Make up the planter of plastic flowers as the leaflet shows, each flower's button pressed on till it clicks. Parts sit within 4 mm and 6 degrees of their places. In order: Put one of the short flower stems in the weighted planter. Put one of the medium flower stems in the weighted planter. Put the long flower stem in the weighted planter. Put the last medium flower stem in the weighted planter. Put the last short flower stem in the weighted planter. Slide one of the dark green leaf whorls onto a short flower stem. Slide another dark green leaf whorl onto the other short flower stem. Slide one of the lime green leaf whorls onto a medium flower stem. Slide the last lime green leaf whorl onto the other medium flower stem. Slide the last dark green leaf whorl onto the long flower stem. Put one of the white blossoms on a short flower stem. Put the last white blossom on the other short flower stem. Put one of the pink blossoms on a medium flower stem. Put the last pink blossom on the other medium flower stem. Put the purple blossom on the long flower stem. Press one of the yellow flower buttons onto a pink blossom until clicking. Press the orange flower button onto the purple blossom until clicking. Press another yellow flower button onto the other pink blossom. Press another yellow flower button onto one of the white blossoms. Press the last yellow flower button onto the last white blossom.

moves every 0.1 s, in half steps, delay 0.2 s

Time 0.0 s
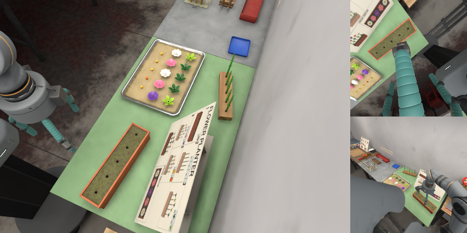C562 R421641313500600500463500407128e377558275

hold
B500503500
B500509500
B500518500
B500528500
B501537500
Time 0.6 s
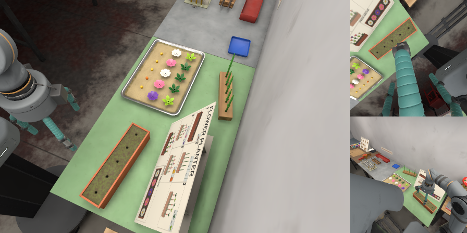C562 R422640315500600500463500407128e378558276

B501544499
B500550499
B501556500
B501562500
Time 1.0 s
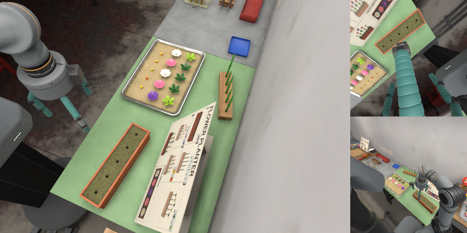C562 R429641330500600500462500407128e384558290

B500566500
B501568499
B501569499
B500568499
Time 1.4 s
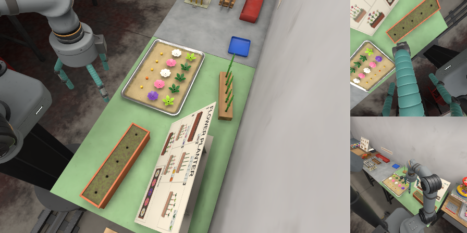C562 R439641356500600500462500407128e394558314

B501567500
B501565500
B500562500
B500557499
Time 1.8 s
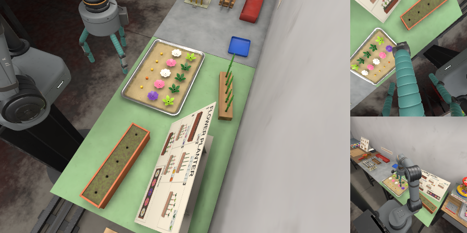C562 R452641387500600500462499407128e408558349

B501551499
B501544500
B500537500
B500528500
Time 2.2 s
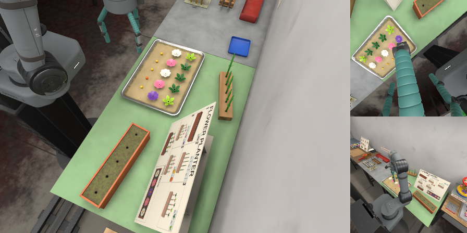C562 R461641408500600499462499407128e417558370

B500519500
B500510500
hold
hold
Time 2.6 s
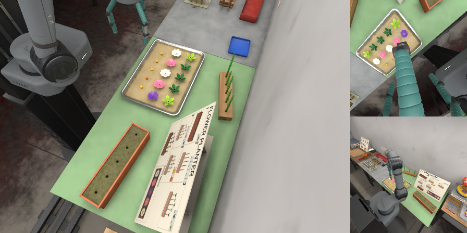C562 R464641416500600499462499407128e420558378

hold
hold
hold
hold
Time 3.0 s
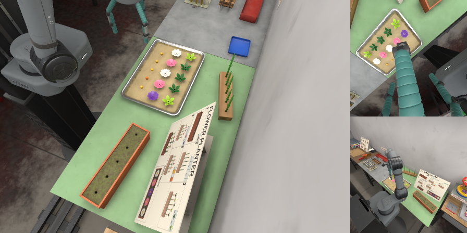C562 R464641416500600500462500407128e420558378

hold
R505502496505502496460
R511506492507502490460
R518512482513504484460
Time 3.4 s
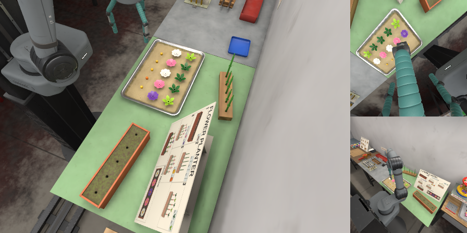C562 R464641416500600500462500408128e420558378

R531516475520508479460
R540522471522514475460
R547524470523518473460
R554528469523520473460
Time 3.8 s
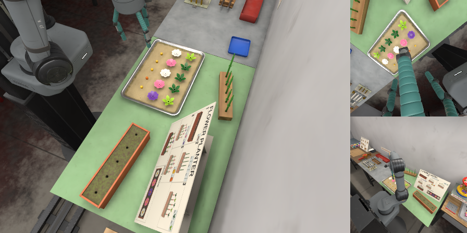C562 R469644412513599511459515410101e414557371

R559532467520522474460
R567538465517526475466
R575542464515526474500
R582548463513526475500
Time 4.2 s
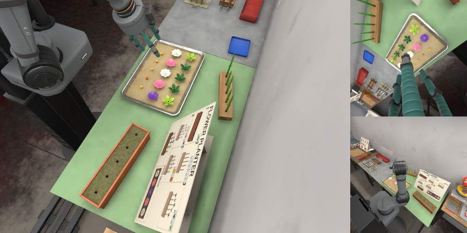C562 R481651405534592521450537421065e409557365

R587548461510526476500
R574542468508522479500e561512522
R558532478505516485500e559504526
R550526481503512486500
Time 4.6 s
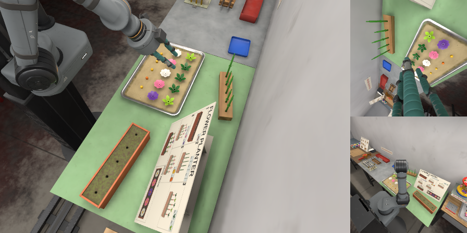C562 R499661397553582521444552436045e417560366

R551530479501512485500
R568540472500516482500
R587550470499518479500
R596556470498516477500
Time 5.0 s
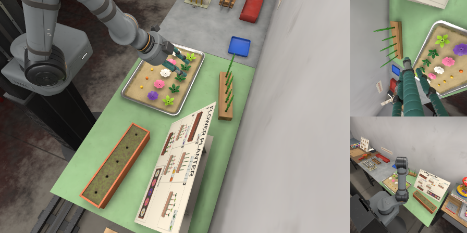C562 R512669393565574516444561443045e434564372

R596556470498516474500
R593554471497516471500
R591552475495512470500
R582546479495510475500
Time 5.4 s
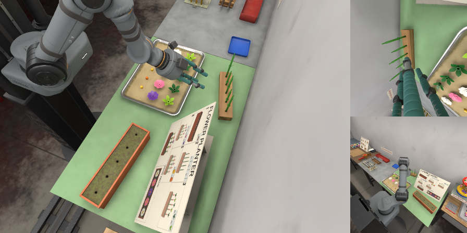C562 R533681387578562507450570449045e455580376

R568538485496508482500
R544526493497504489500
R524516497498502495500
R513506500
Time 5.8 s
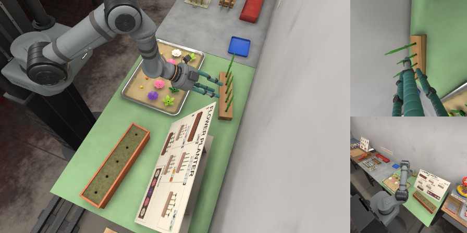C562 R547689383586551502456574449045e465593378

R506504501
R502502501
hold
hold
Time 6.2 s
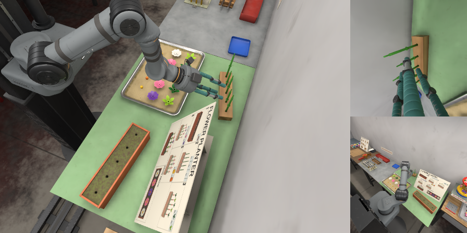C562 R549690383587550501457575449045e468597379

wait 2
R509504500
R520510501
R536520500
R545526500
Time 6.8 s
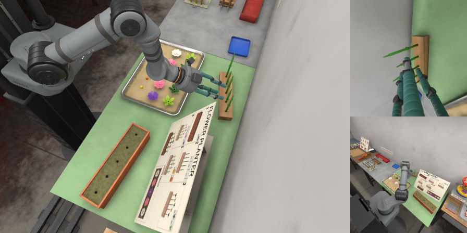C562 R551691383587550501457575449045e469598379

R547526501
R540522500
R527516500
R516510499
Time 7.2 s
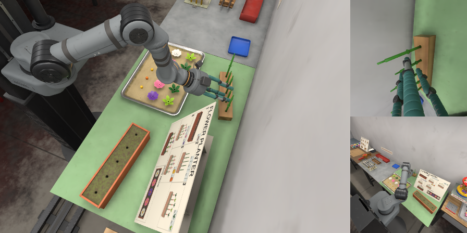C562 R561697383587550501457575449045e474606379

hold
R502500501
hold
R500500500500500500464
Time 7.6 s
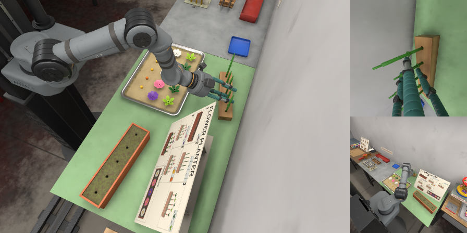C562 R563698383587550501457575449045e475607379

hold
hold
hold
hold
hold
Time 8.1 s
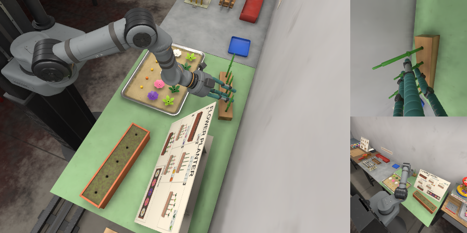C562 R563698383587550501457575449031e475607379

hold
hold
hold
hold
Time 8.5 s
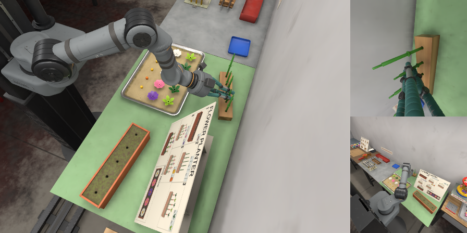C562 R563698383587550501457575449013e475607379

R500484500
R500468500
R500450500
R497440501
R484442501
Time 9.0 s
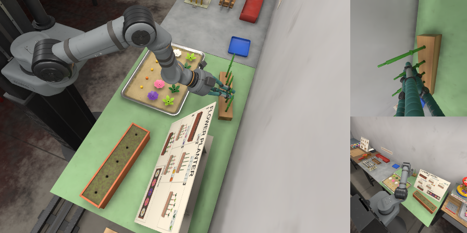C562 R563695383587550501457575449013e474604378

R465450498
R437458491501504498500
R416464480501510498500
R414460463500518500500
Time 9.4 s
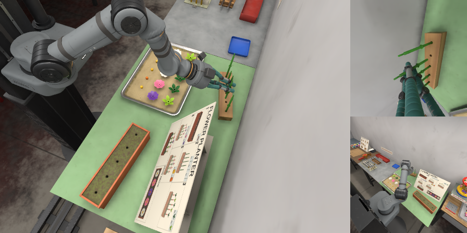C562 R559683383586550501457575449013e468593378

R419454447499524502500
R421450439499530502500
R424448434500532500500
R425448432500532500500
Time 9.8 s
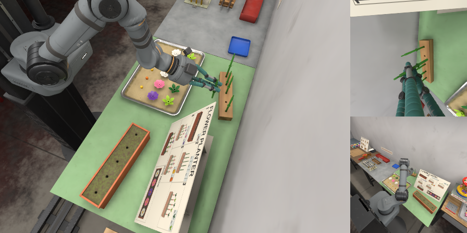C562 R539672374586550489451575456013e453578377

R426450433500532500500e437458492
R436458445498530499500e438470493
R446470452497526501500e448480492
R452486458499522502500e465490493
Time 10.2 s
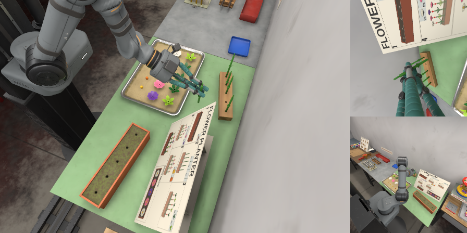C562 R525662362582550473443575467013e443570376

R454500458500520500500e476500494
R441510448500526500500e475508492
R424516434500532500500e476512494
R413520429500534500500
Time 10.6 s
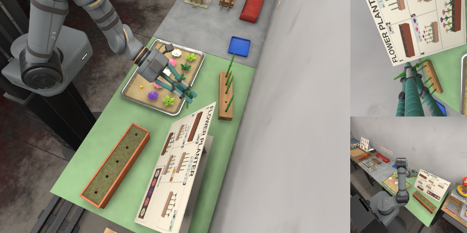C562 R513658353576550459438575477013e434567374

R413522429499536502500
R416522428499538502500
R412522426500538500500e468524488
R409522427500536500500e455528479
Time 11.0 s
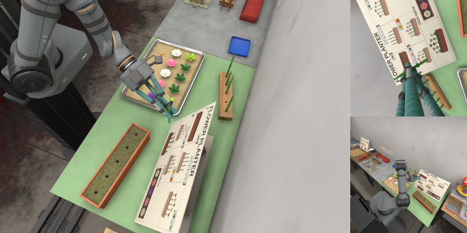C562 R493662336562550440434575495013e430570373

R405522427502536501500e472522481
R410522430502534501500
R416522430499536502500
R413522429499536502500e500518478
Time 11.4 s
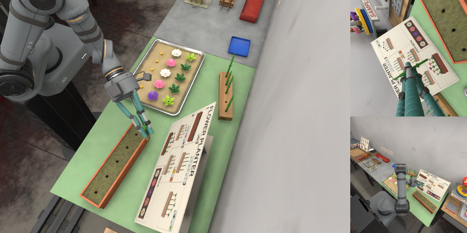C562 R474667320544550425435575512013e424574369

R409520427500536500500e493516470
R408520429500536500500e495516466
R412520430500536500500e501516462
R416522430500534500500
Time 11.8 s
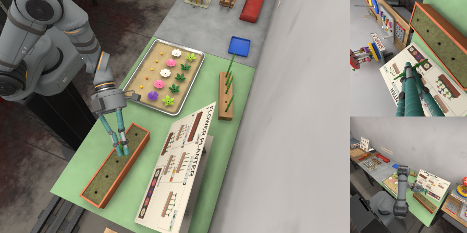C562 R457671307525550417440575527013e423577365

R419522430500532500500
R436522432500524500500
R461520440500514500500
R482516457500508500500
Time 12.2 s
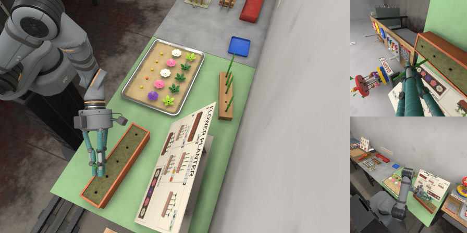C562 R436676289501550413450575543013e424582352

R493510474
R499504488
R500502496
hold
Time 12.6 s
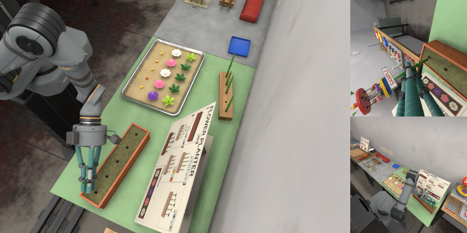C562 R432679281496550413452575545013e424584347

hold
hold
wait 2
R503508499
R504518497
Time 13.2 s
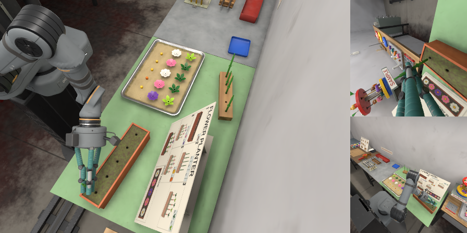C562 R432679280497550413452575545013e424585346

R503524499
R500526500
R500530500
R500534500
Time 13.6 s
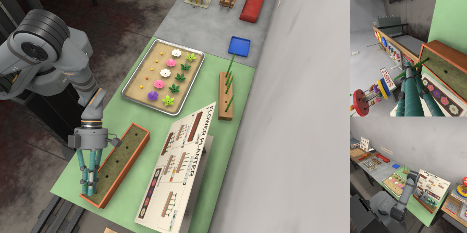C562 R433683280496550413452575545013e426588346

R500530500
R500522500
R502512501
hold
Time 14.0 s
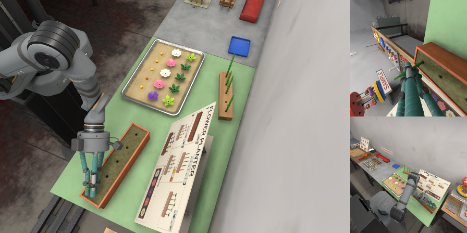C562 R433690280496550413452575545013e430595345

R500504500
hold
R500504500501500498522
hold
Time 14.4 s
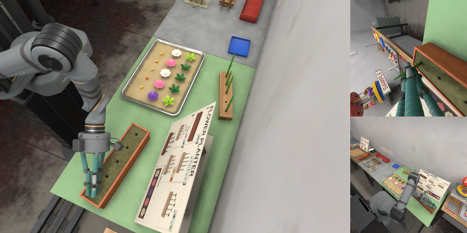C562 R433690280497549413452575545013e431595345

R500502500500500500500
hold
hold
hold
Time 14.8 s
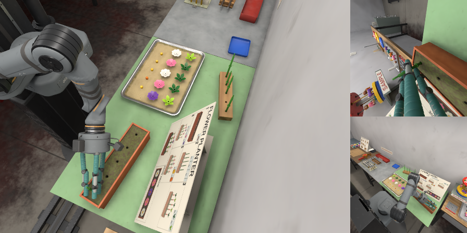C562 R433691280497549413452575545035e431596345

hold
hold
R501488507
R500472518500500500509
R502448535
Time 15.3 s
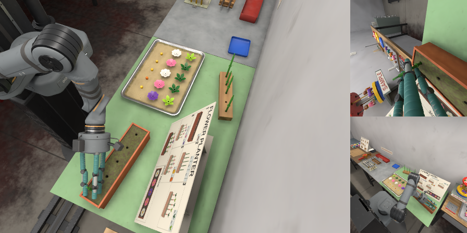C562 R433690281497549413452575545035e430595346

R507432548500498500500
R523430557500492500500e468436549
R543438560499484502500e468448549
R566452560499474502500
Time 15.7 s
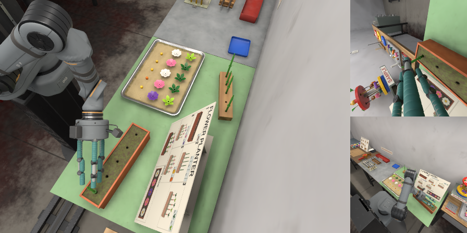C562 R435677290500550413451575543044e425582355

R582462560499468502500
R590466562499464502500
R592466562498462499500
R588466561498464499500
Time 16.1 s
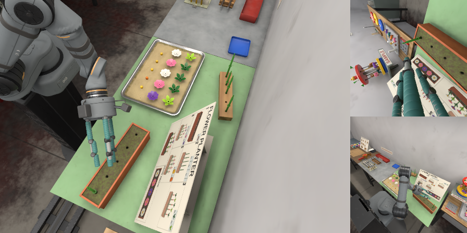C562 R452668304519550416441575531044e420574363

R588466561500464500500
R590466562500462500500
R590466562500462500500
R589466563501462498500
